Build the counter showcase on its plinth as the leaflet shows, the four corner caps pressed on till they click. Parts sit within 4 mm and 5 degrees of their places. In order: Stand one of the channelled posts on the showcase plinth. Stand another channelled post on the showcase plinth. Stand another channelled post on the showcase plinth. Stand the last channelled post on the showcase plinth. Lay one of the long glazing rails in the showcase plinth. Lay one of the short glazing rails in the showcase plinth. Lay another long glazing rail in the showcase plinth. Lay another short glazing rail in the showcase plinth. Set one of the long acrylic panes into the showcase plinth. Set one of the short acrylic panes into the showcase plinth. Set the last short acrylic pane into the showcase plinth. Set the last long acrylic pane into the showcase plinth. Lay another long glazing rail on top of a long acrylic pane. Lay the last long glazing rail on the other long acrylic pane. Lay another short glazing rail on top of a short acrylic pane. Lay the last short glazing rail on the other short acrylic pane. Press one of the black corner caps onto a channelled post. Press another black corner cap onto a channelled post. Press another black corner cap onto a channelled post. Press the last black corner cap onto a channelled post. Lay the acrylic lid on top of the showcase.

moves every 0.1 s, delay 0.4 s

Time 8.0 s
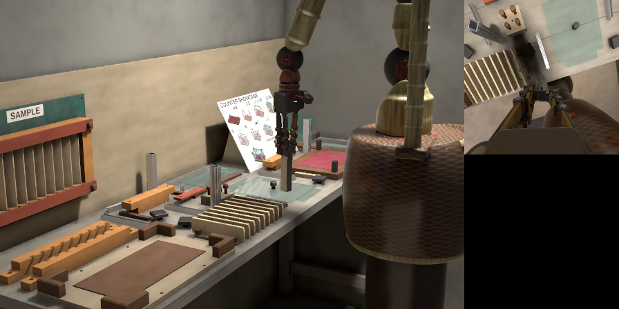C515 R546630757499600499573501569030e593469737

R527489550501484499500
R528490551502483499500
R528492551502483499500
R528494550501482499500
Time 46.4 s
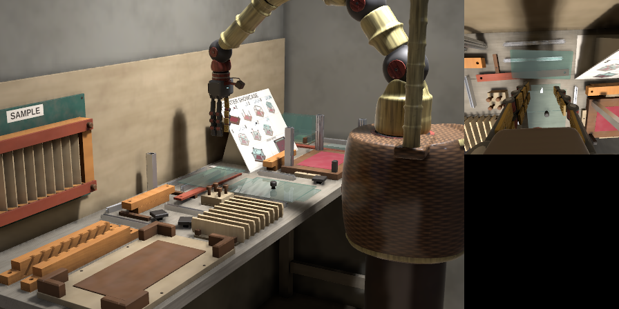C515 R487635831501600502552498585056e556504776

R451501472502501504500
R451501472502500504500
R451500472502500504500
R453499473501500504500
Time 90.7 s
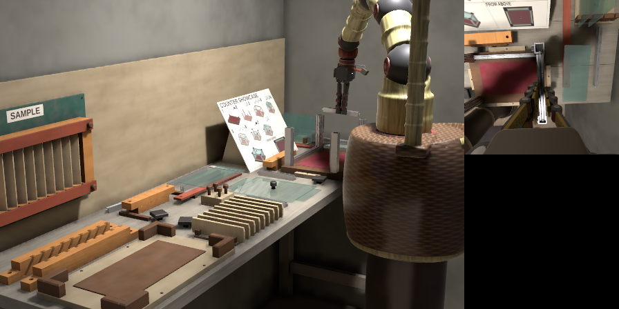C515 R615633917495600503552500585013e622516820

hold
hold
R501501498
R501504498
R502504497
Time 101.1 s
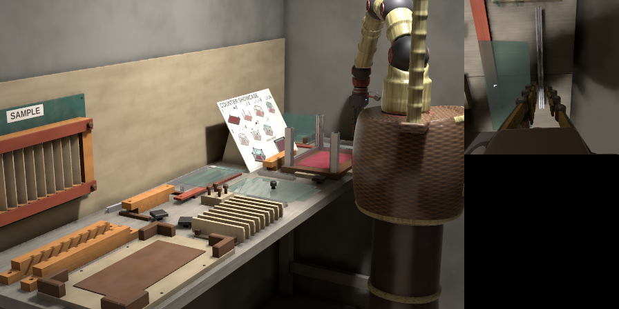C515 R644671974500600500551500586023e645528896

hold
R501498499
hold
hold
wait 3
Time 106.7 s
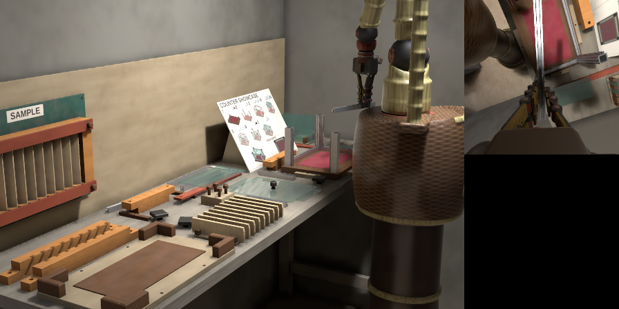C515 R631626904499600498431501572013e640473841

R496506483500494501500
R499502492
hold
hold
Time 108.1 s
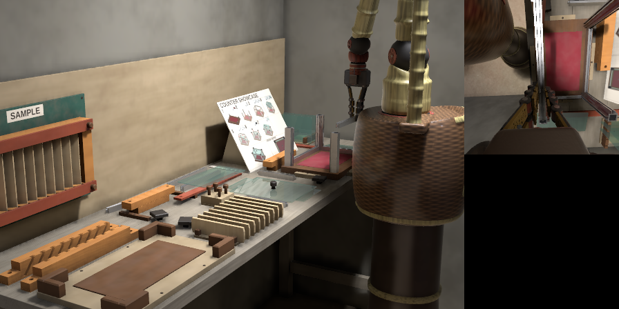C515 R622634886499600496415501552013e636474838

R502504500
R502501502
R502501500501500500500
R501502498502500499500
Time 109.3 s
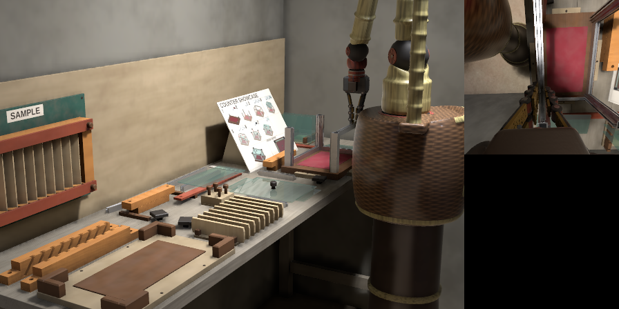C515 R622643886501600499415502552013e634479844

R500537499
R500532499
R501524499
R500517499500500500500
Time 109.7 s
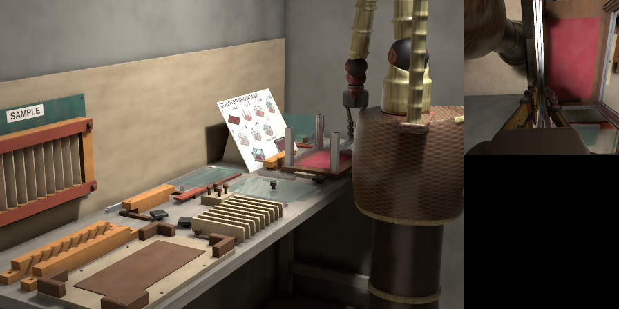C515 R622661886501600499415502552013e630490855

R500512499
R500509499
R501504499
hold
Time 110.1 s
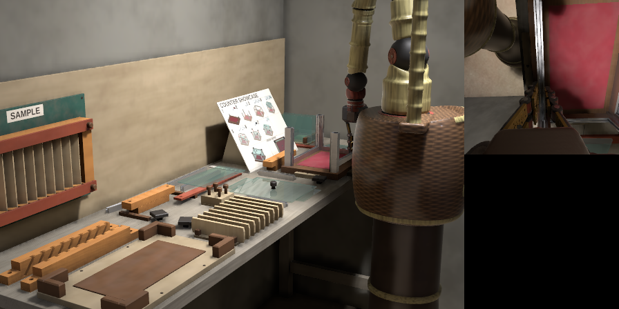C515 R622671886501600499415502552013e628499863

R500500499
hold
R500500498500500500515
hold
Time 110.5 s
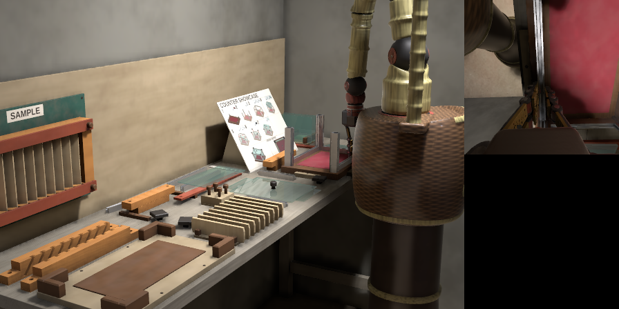C515 R622673886501600499415502552013e628502865

R500499499
hold
hold
hold
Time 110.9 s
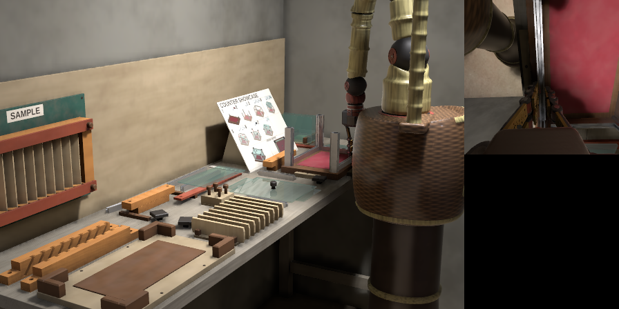C515 R622673886501600499415502552014e627502865

hold
hold
hold
hold
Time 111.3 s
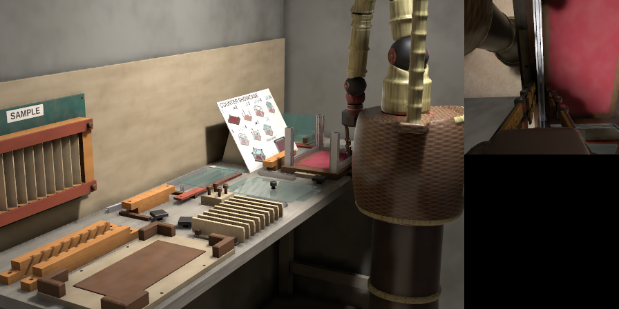C515 R622673886501600499415502552027e627502865

hold
hold
R501500498
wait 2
R500494499
R500486498
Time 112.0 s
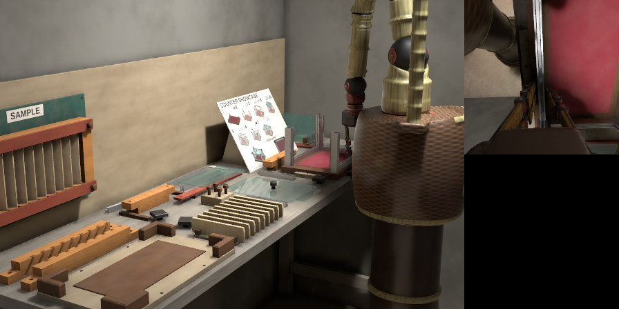C515 R622673886501600499415502552027e627502865

R500473499
R501463498
R501454499
R501450498
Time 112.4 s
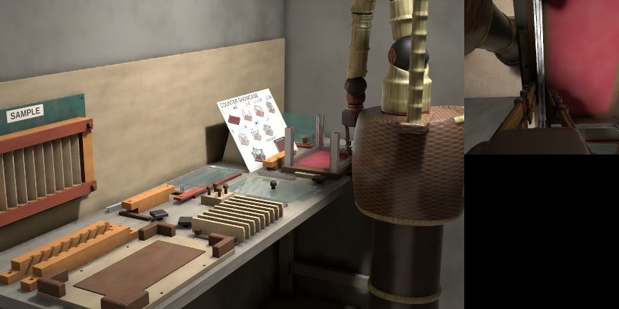C515 R622672886501600499415502552028e628500863

R500447499
R500448498
R500449499
R500452499
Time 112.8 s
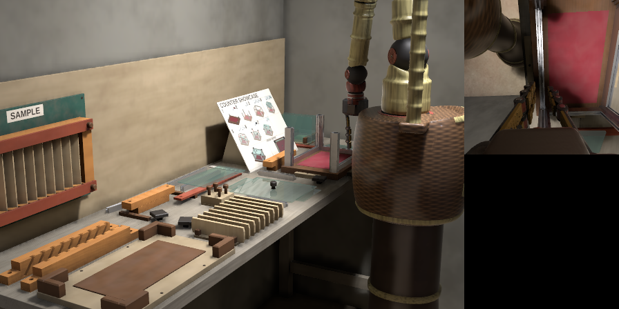C515 R622657886501600499415501552028e631486852

R497461497
R493471494
R484484490
R475494486500501500500
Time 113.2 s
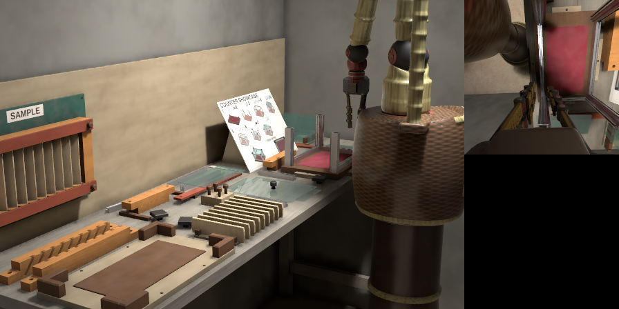C515 R622636886501600499415501552028e635474836

R466502479500504500500
R461505473500507501500
R458508467500510501500
R457509464500513501500
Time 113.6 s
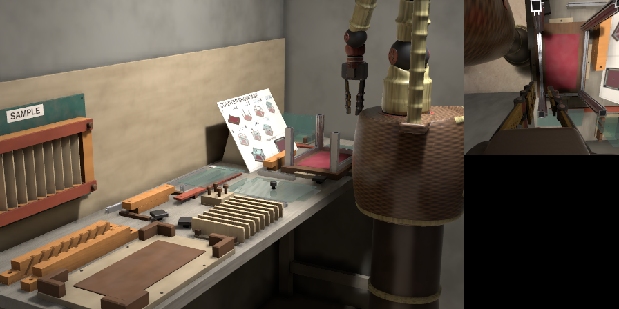C515 R617626884502600499415502552028e635470829

R458509462499516501500
R459509461499517501500
R460510460500518502500
R461510459500518502503
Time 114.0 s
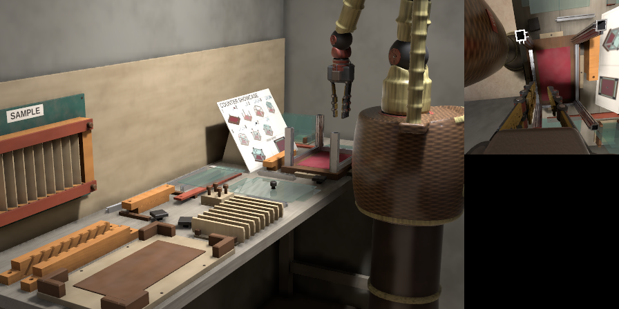C515 R599630871502600500423502563028e627471826

R463510457499519502500
R465510456499519501500
R466510455499519501500
R466510455499520502500
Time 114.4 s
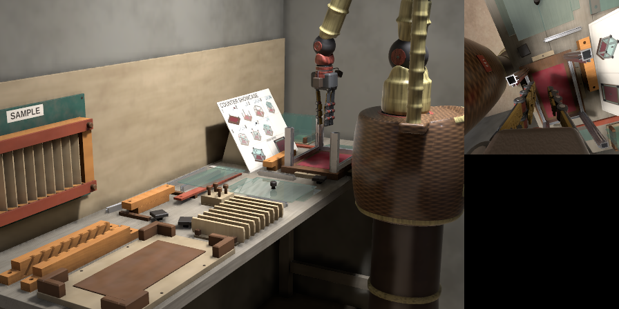C515 R582634855502600500441501580028e618473822

R468510454499520502500
R470511453499520502500
R471511453499520501500
R472512452499520501500
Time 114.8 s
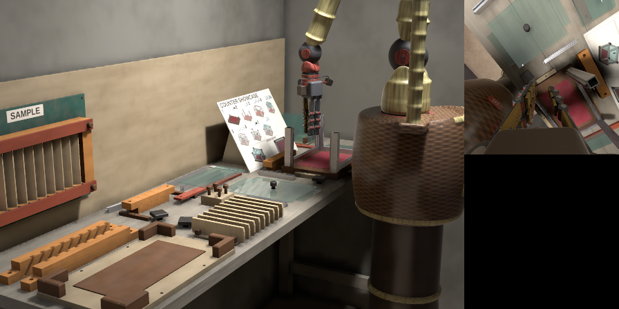C515 R569638840502600500461501592031e608475816

R473512452499520501500
R475512451499519501500
R476513451498519501500
R477514450498519502500
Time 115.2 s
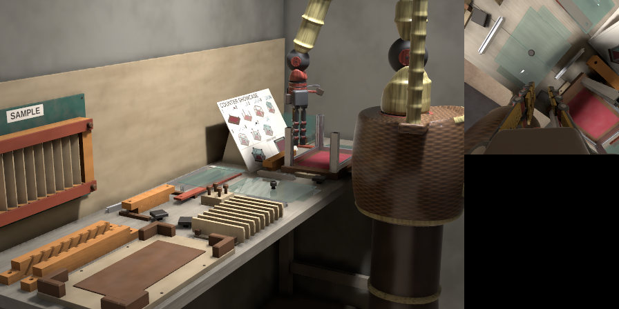C515 R556643821502600501488499599031e598479808

R478517451499519502500
R480518451499518501500
R482522453499517501500
R484524455498516501500
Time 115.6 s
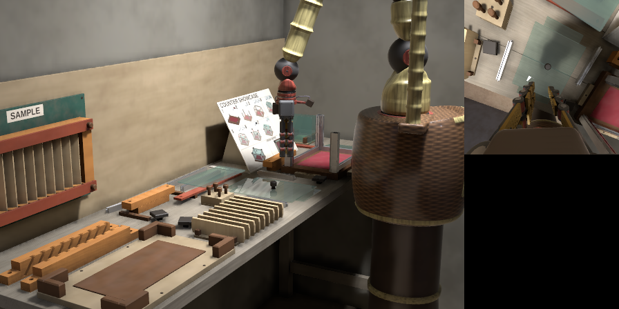C515 R543650798501600501519499598031e588485797

R489527463498513501500
R492526472499511501500
R496521484499508501500
R498514492499505501500
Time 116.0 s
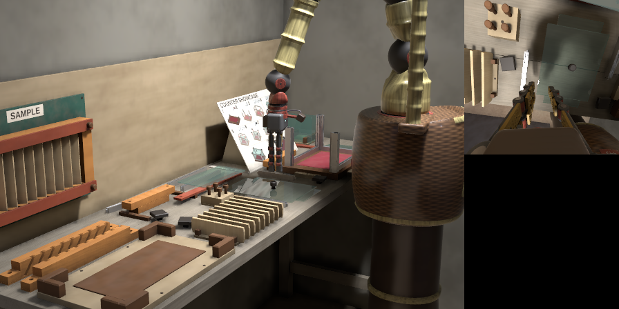C515 R535659778501600501542499591031e579494785

R500506499
hold
hold
R501498500
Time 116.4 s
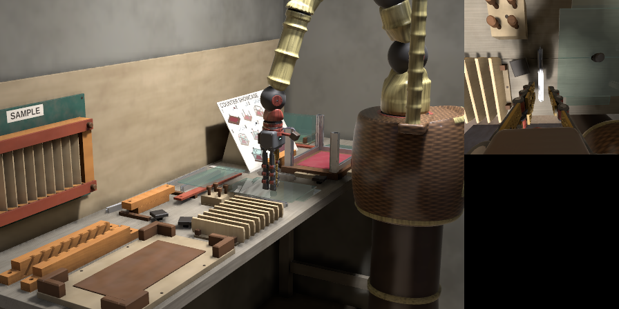C515 R533668770500600501552499586031e573502779

hold
hold
hold
R501498502
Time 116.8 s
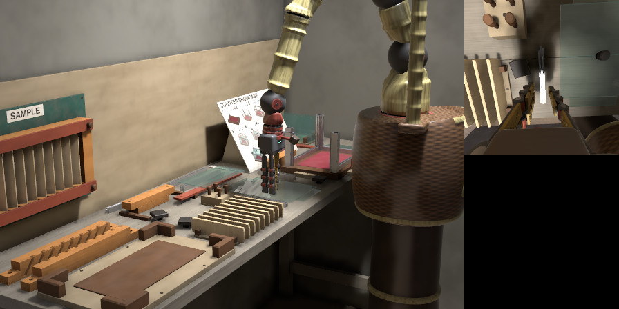C515 R533669770500600500552500585031e573502779

hold
hold
hold
hold
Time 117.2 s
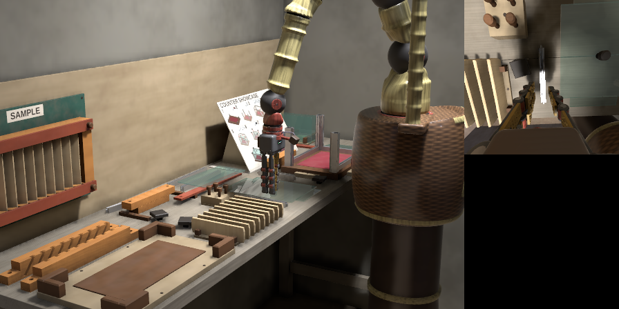C515 R533669770500600500552500585031e573502779

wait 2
R503506501
R504513501
R504518501
R501518500
R502518500
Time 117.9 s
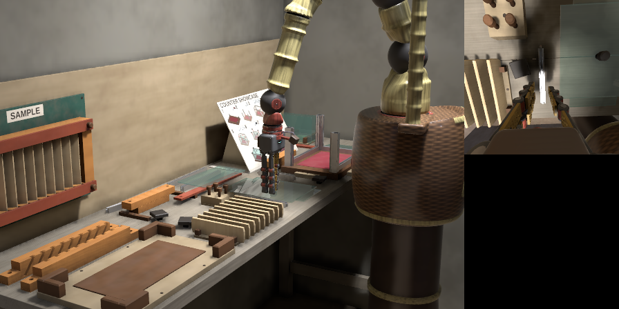C515 R532669770500600500552500585031e572503779

R501515501
R501508501
hold
hold
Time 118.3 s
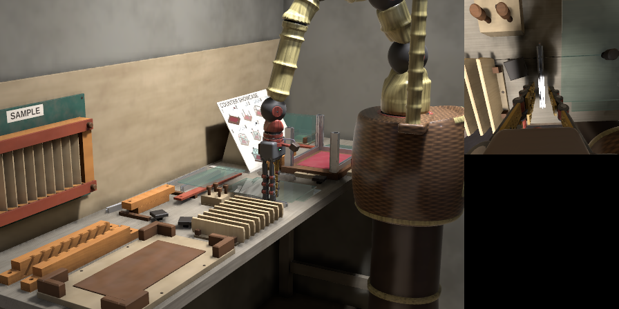C515 R533677770500600500552500585031e568509778

R502498500500500500469
R501498500
hold
hold
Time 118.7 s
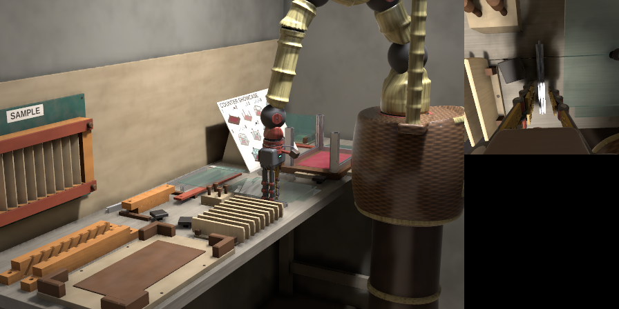C515 R533680770500600500552500585031e567511778

hold
hold
hold
hold
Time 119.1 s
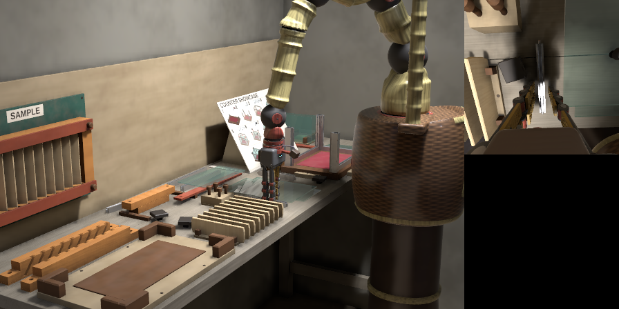C515 R533680770500600500552500585026e567511778

hold
hold
hold
hold
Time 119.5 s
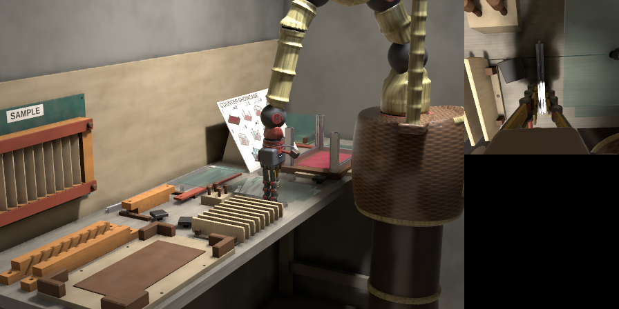C515 R533680770500600500552500585013e567511778

R501493501
R502486501
R502476501
R503470501
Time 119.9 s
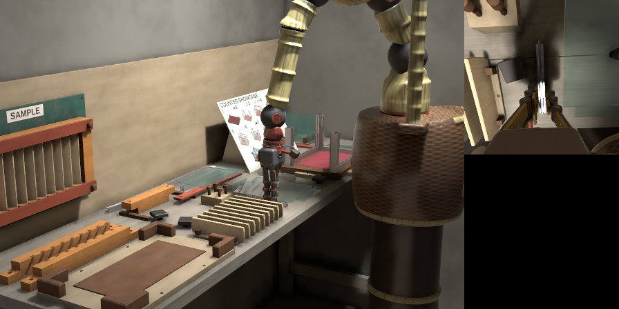C515 R533680770500600500552500585013e567511778

R504465505
R509465512
R514465521
R519466529
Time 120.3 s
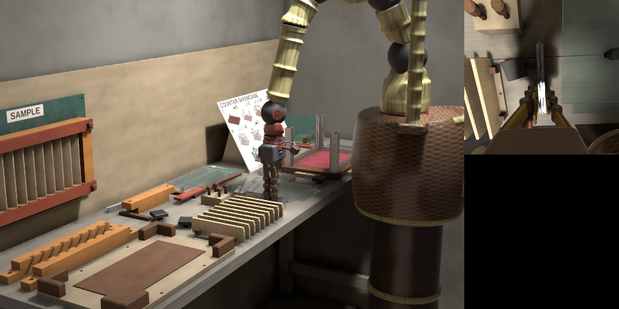C515 R533674771500600500552500585013e571505779

R523467536
R525469539501500501500
R526472542
R527474543502500501500
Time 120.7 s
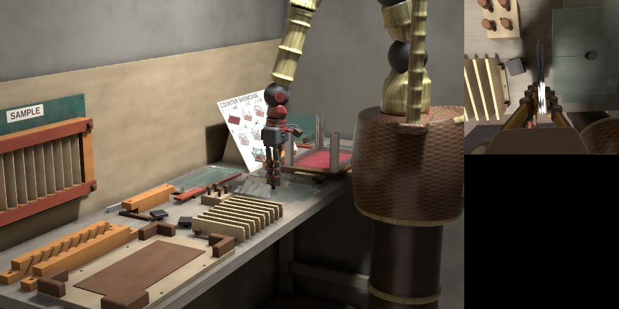C515 R537660776499600500552500585013e581492785

R526477545
R526478546502500501500
R526481547502500501500
R527482548502500501500
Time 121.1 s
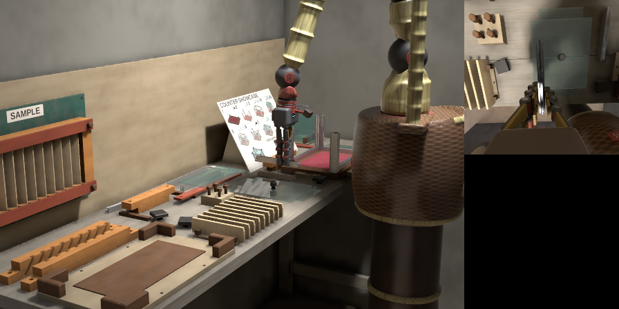C515 R549647795498600500553501585013e594482796

R527484548502500500500
R527485549502500500500
R527487549502500500500
R527487549
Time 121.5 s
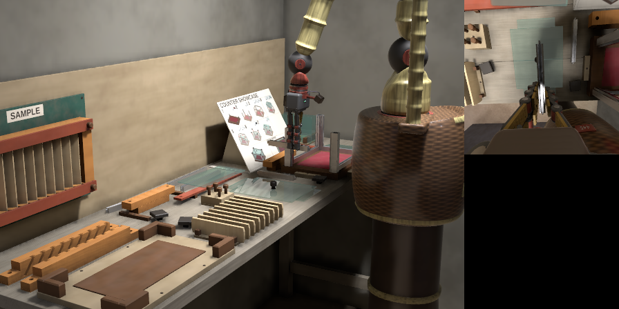C515 R558640811496600501552502585013e606475804

R527489548
R526491547
R524495541
R519498534
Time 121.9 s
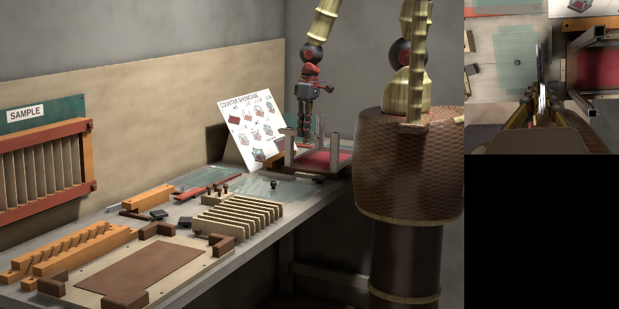C515 R568635830495600501552502585013e616471811

R514501523
R508502514
R504502506
hold
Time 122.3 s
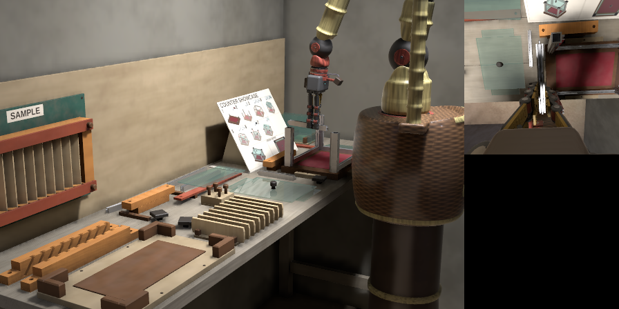C515 R579632849495600502553501585013e621470817

hold
hold
hold
hold
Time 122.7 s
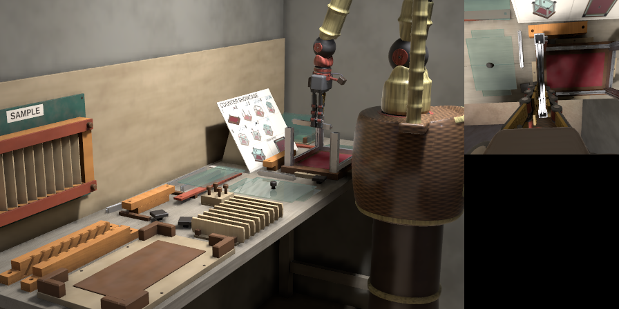C515 R581633853495600502553500585013e621471819

hold
R501501500
R501503500
R501506500501500501500
R501506500
R503504498
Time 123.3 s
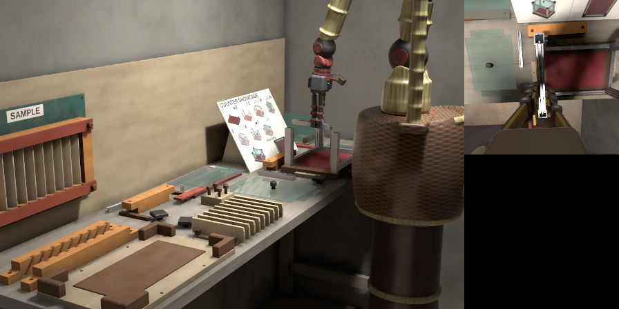C515 R581633853495600503552500585013e621471819

R503501498500500500500
R503501499499500499500
R501503500498500497500
R500504501498500496500
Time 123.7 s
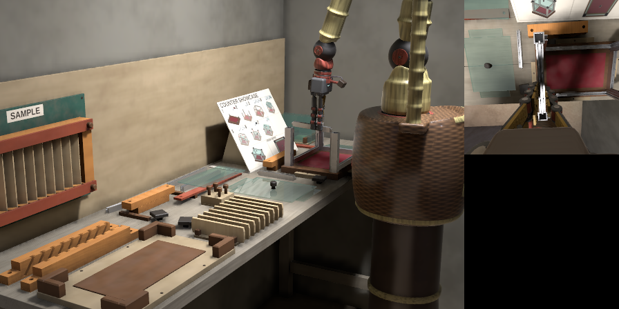C515 R581636853495600503552500585013e619472820

R499506501498500496500
R500513500
R501520500
R502529500
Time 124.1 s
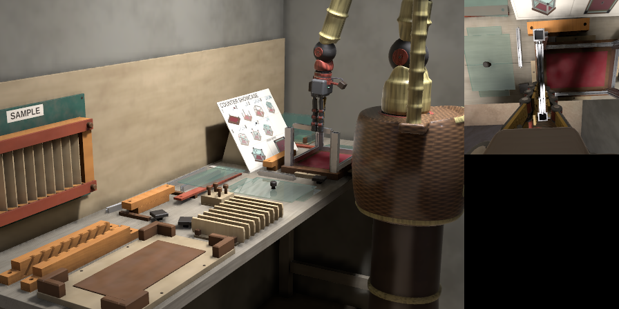C515 R582637853497600502552500585013e617473822

R501535500
R501540500
R501540500
R501537500
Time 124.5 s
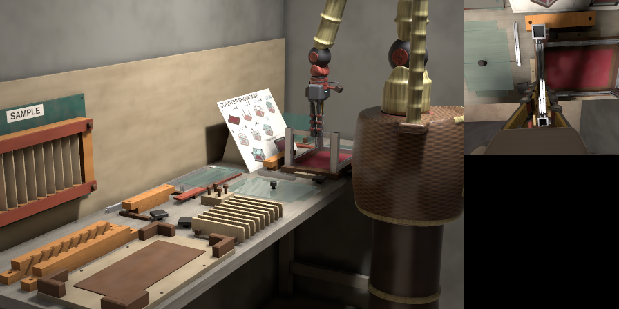C515 R581644853501600500552500585013e610479828

R501532500
R501525500
R501517500
R501512500
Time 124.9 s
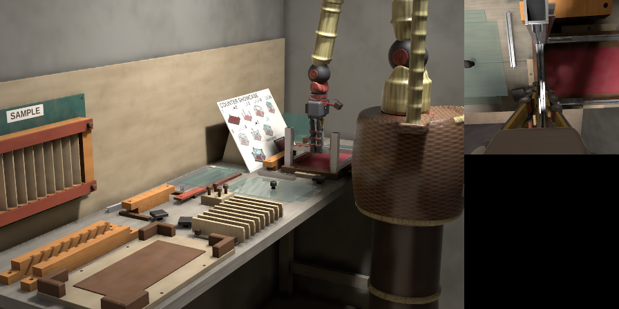C515 R581661853501600500552500585013e600491837

R501510500
hold
R501501500
hold
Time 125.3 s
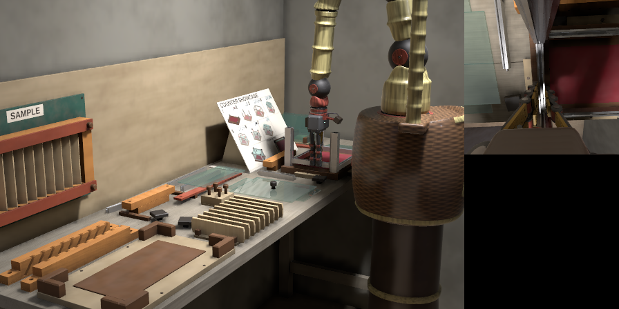C515 R581671853500600500552500585013e595499841

hold
R501499500500500500515
hold
R501498500
hold
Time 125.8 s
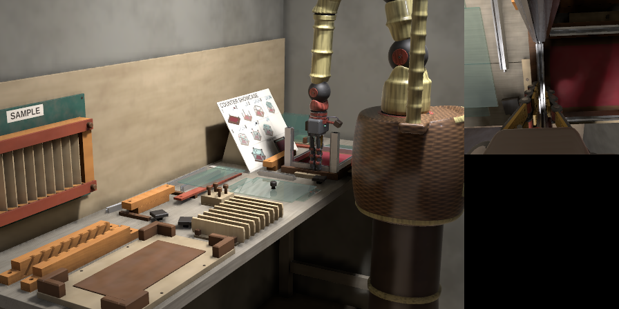C515 R581673853500600500552500585013e594500842

hold
R501499499
hold
hold
R501493499
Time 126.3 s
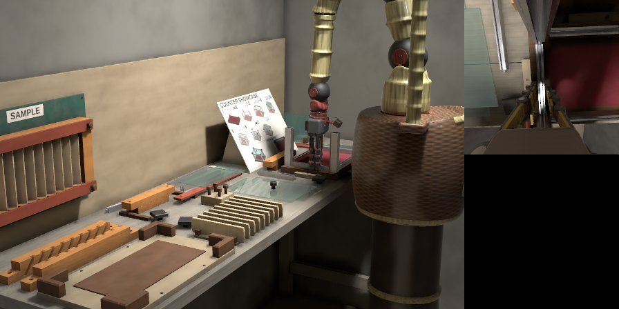C515 R581673853500600500552500585028e594500842

R501486499
R501474500
R501464500
R501455500
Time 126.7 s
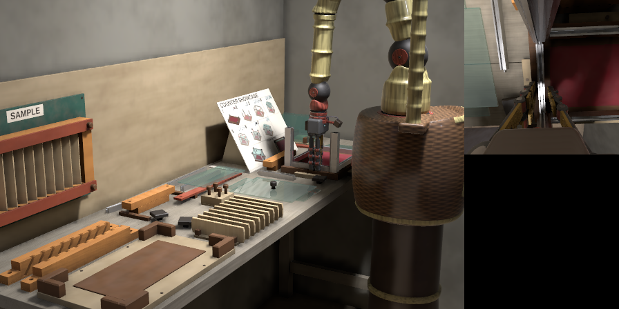C515 R581673853500600500552500585028e595500841

R501451499
R501449500
R501449500
R500451500
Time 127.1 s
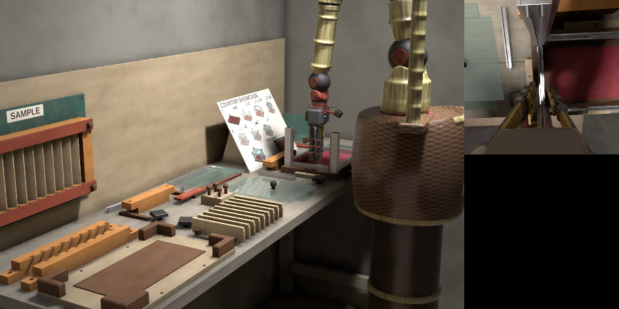C515 R581659853500600500552500585028e602488835

R501455500
R503464503
R505475508499500500503
R509489517
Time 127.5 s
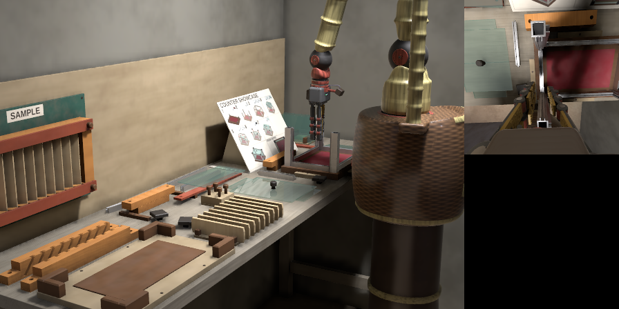C515 R581639853500600501552500585028e615474824

R514499526500500500521
R520507535
R523511540500500499540
R526514545
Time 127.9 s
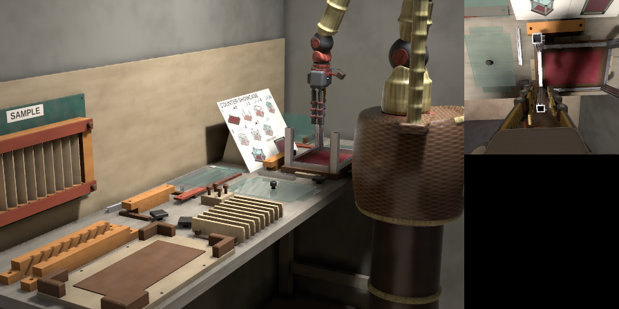C515 R583628856499600500552500585028e623469819

R527515547500500500540
R527516547500501500540
R527516547500501500540
R526516547500501500540
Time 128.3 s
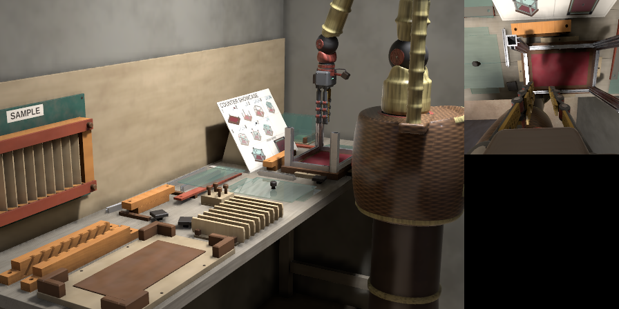C515 R593634874500600499552501585046e623473830

R526516547500500500540
R526517546500500500540
R526517546500501500540
R525517546500501501533
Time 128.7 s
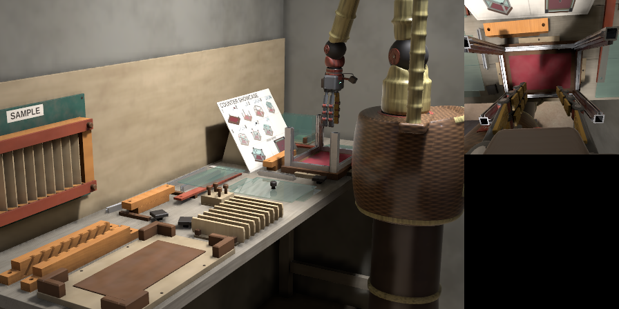C515 R602640891498600497553503585077e625479845

R525517546
R525518546500501500500
R524519545500501500500
R524520545500501500500
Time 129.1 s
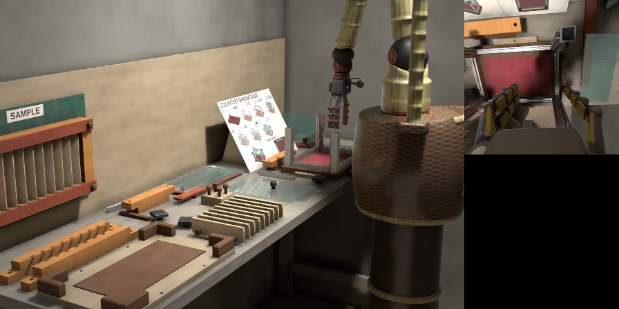C515 R613647911497600495554506584113e629488861

R524520545500501501500
R523521544
R522522542500500500500
R519522536500500500500
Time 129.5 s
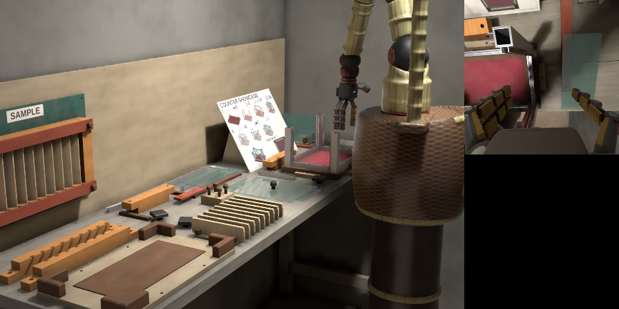C515 R624657932496600493554508583128e635500875

R516521529
R511516519
R506510511
R502503504
